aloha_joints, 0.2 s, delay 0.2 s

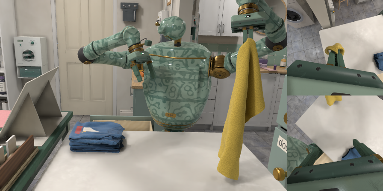R joints 107 41 -66 121 136 -100 40, 411 -70 1127, 14 45 -88, 97 -25 2, 110. L joints 146 50 -95 88 140 -125 72, 531 328 1293, 50 9 -86, -9 -98 -15, 3. Torso joints 276. Base. Camera 1472 258 1346, -92 -29 -26, -31 95 3
[2.552, 0.877, -1.660, 1.537, 2.440, -2.184, 1.264, 0.03, 1.870, 0.716, -1.154, 2.115, 2.368, -1.752, 0.691, 1.00, 0.276, 0.000, 0.000, 0.000]

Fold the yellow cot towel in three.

[2.553, 0.877, -1.660, 1.537, 2.439, -2.184, 1.265, 0.04, 1.870, 0.716, -1.154, 2.115, 2.368, -1.752, 0.691, 1.00, 0.276, 0.000, 0.000, 0.001]
